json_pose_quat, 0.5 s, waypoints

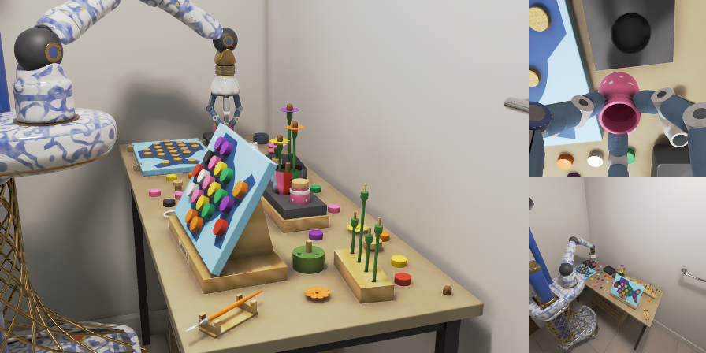R 570 210 112, -2 1 -100, 77 -64 -2, 28, tips 0 -20 146, 20 12 146, -20 12 146. Base. Camera 125 -1624 535, 28 91 -30, 95 -30 -1
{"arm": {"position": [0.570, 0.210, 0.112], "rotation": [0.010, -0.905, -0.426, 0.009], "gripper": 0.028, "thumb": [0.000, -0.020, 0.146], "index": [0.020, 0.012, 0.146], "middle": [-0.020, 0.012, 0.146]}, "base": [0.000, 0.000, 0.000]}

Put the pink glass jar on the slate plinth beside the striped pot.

{"arm": {"position": [0.590, 0.261, 0.115], "rotation": [0.011, -0.904, -0.426, 0.005], "gripper": 0.014, "thumb": [0.000, -0.008, 0.140], "index": [0.004, 0.003, 0.138], "middle": [-0.004, 0.003, 0.138]}}
